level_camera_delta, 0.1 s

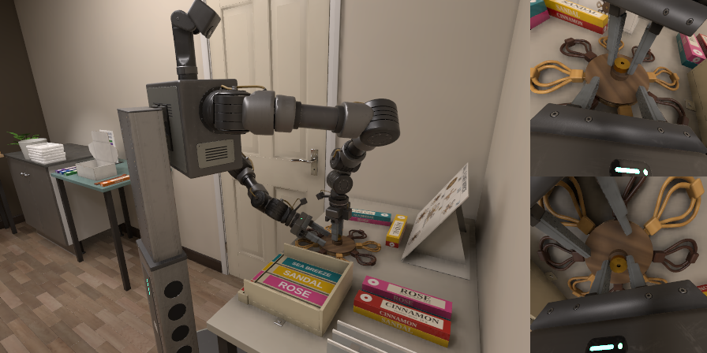R 246 534 953, 0 100 0, 62 -1 79, 29. L 202 551 970, 84 43 -34, -37 0 -93, 66. Base. Camera 1423, -1 30 95, 100 4 0

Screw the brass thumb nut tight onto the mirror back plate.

R501501500500501500490 L500510501501500503501
